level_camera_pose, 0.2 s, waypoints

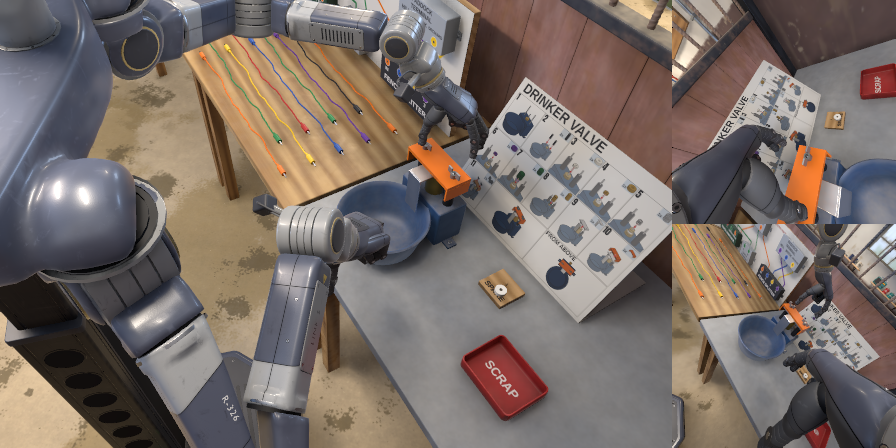R 18 730 512, 0 100 0, 56 0 83, 96, tips 15 -12 123, 24 105 124, 6 106 125, -10 40 66, -22 39 60. L 214 740 799, 0 100 0, -96 0 28, 85, tips 15 3 124, 24 -97 126, 6 -97 126, -10 -40 66, -21 -39 60. Base. Camera 978, 0 78 63, 100 1 0
R505683378500600500556500583096t500500500i500500500m500500500r500500500l500500500 L554685450500600500404500528085t500500500i500500500m500500500r500500500l500500500 B500500500

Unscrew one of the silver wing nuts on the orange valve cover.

R503686383500600500553500585096i499500500r500500499l501500500 L553685449500600500404500528085m500499500l500501500
